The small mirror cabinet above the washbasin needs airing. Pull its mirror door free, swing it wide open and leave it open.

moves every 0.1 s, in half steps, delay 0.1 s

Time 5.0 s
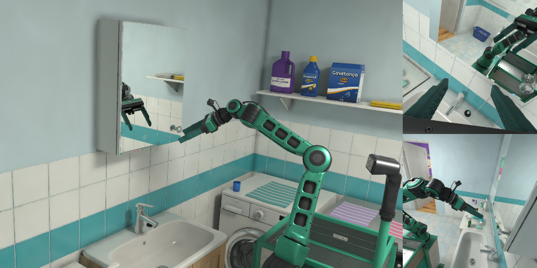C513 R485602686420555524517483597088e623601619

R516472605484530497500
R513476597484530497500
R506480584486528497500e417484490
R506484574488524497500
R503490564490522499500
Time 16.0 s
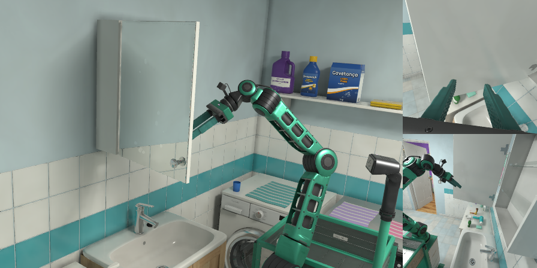C513 R493582606423560477466492594057e627602619

R585490566500500498540
R573492557500500498533
R555494544
R532496528
R511498511
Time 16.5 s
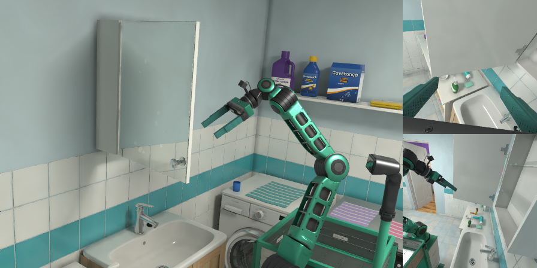C513 R514580621423560477466492594128e638607618

hold
hold
hold
hold
hold
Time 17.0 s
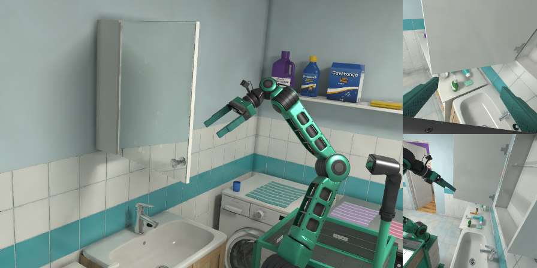C513 R515580622424560477466492594128e638607618

hold
hold
hold
hold
hold
